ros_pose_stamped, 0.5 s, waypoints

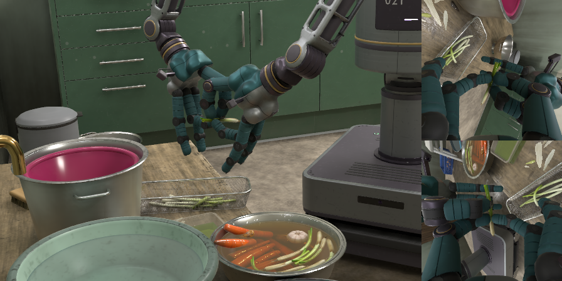R 588 -394 524, 23 68 -70, -5 -71 -71, 2, tips 0 -18 208, 37 132 228, 0 12 211, -37 141 225. L 624 -402 529, -9 -83 -55, -3 -55 83, 2, tips 0 18 207, 37 -132 229, 0 -12 210, -37 -132 229. Camera 2005 398 985, -82 -48 -31, -49 87 -5
right_pose: {position: {x: 0.5878, y: -0.3944, z: 0.5239}, orientation: {x: -0.918, y: 0.068, z: -0.097, w: 0.378}}
right_gripper: {position: 0.0016}
right_thumb: {thumb_x: 0.0000, thumb_y: -0.0179, thumb_z: 0.2081}
right_index: {index_x: 0.0368, index_y: 0.1318, index_z: 0.2282}
right_middle: {middle_x: 0.0000, middle_y: 0.0120, middle_z: 0.2107}
right_ring: {ring_x: -0.0368, ring_y: 0.1408, ring_z: 0.2249}
left_pose: {position: {x: 0.6240, y: -0.4016, z: 0.5287}, orientation: {x: 0.881, y: -0.034, z: -0.035, w: 0.471}}
left_gripper: {position: 0.0016}
left_thumb: {thumb_x: 0.0000, thumb_y: 0.0179, thumb_z: 0.2071}
left_index: {index_x: 0.0368, index_y: -0.1317, index_z: 0.2287}
left_middle: {middle_x: 0.0000, middle_y: -0.0120, middle_z: 0.2099}
left_ring: {ring_x: -0.0368, ring_y: -0.1319, ring_z: 0.2291}

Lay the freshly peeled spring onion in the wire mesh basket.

right_pose: {position: {x: 0.5875, y: -0.3944, z: 0.5237}, orientation: {x: -0.917, y: 0.073, z: -0.098, w: 0.380}}
right_gripper: {position: 0.0176}
right_thumb: {thumb_x: 0.0000, thumb_y: -0.0246, thumb_z: 0.2081}
right_index: {index_x: 0.0369, index_y: 0.1593, index_z: 0.2111}
right_middle: {middle_x: 0.0000, middle_y: 0.0209, middle_z: 0.2107}
right_ring: {ring_x: -0.0369, ring_y: 0.1584, ring_z: 0.2121}
left_pose: {position: {x: 0.6253, y: -0.4021, z: 0.5290}, orientation: {x: 0.880, y: -0.033, z: -0.031, w: 0.473}}
left_gripper: {position: 0.0000}
left_thumb: {thumb_x: 0.0000, thumb_y: 0.0161, thumb_z: 0.2061}
left_index: {index_x: 0.0369, index_y: -0.1315, index_z: 0.2288}
left_middle: {middle_x: 0.0000, middle_y: -0.0085, middle_z: 0.2080}
left_ring: {ring_x: -0.0369, ring_y: -0.1318, ring_z: 0.2292}
